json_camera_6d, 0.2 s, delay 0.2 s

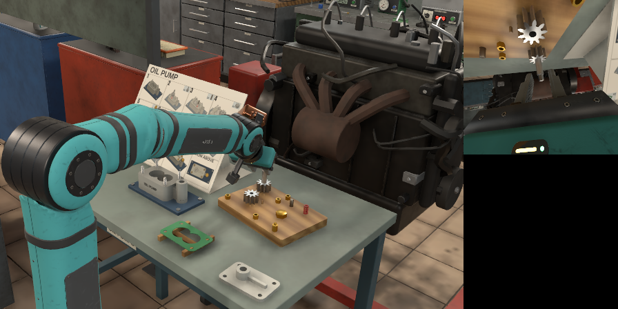R 80 39 1444, 26 38 89, -91 -20 36, 31. Camera 1583, 4 -91 -42
{"arm": {"position": [0.080, 0.039, 1.444], "rotation": [-0.315, 0.902, -0.295, -0.912, -0.202, 0.356], "gripper": 0.031}}

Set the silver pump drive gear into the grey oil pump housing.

{"arm": {"position": [0.090, 0.054, 1.472], "rotation": [-0.315, 0.899, -0.304, -0.912, -0.198, 0.358], "gripper": 0.031}}
